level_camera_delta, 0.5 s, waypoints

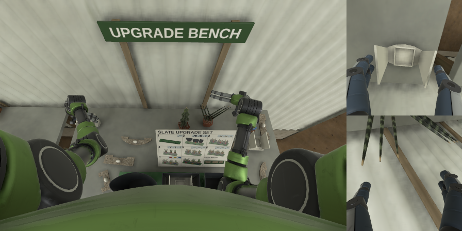R 282 704 465, -43 59 68, -89 -40 -22, 126, tips 0 -81 142, 12 80 143, -12 80 143. L -580 905 404, 0 100 -1, -100 0 4, 126, tips 0 74 146, 12 -73 147, -12 -73 147. Base. Camera 997, 0 90 43, 100 0 0

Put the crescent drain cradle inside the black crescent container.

R500500500500500500499t500500500i500501500m500500500 L500500500500500500484t500490500i500511500m500511500 B500500500
